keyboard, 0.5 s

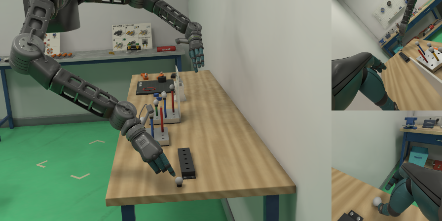R -18 524 1226, 52 84 13, 23 1 -97, 22, tips 15 21 124, 15 73 125, 6 43 74, -10 40 66. L 119 342 1937, 8 93 -35, 3 34 94, 96, tips 15 12 123, 21 -106 124, 4 -106 125, -13 -107 122. Camera 585, -2 27 96, 100 6 0

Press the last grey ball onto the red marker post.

R> d21 f31 w4 x1
